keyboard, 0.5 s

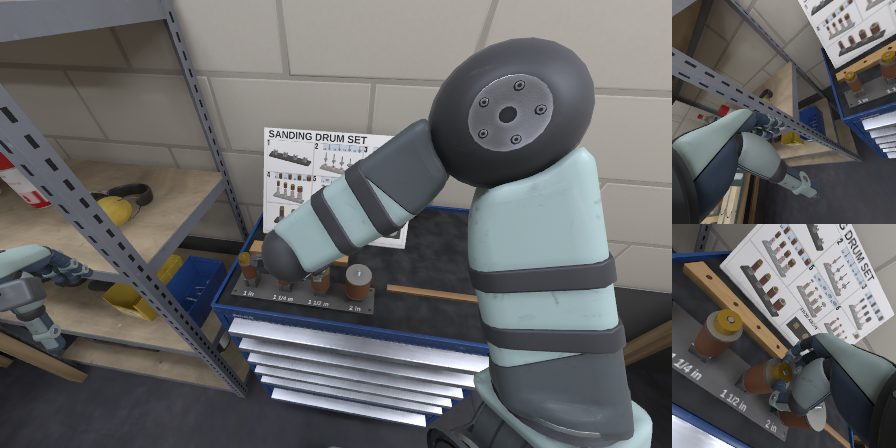R -35 449 336, 0 100 0, 24 0 97, 10, tips 9 24 91, 16 55 92, 6 38 53, -9 36 47. L -318 277 156, 0 100 1, 39 1 -92, 81, tips 13 10 103, 18 -89 104, 3 -89 105, -11 -90 102. Base. Camera 549, 0 68 73, 100 0 0

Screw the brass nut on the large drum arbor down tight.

R> d1 q1 z2 thumb -10 -22 13 index -5 23 16
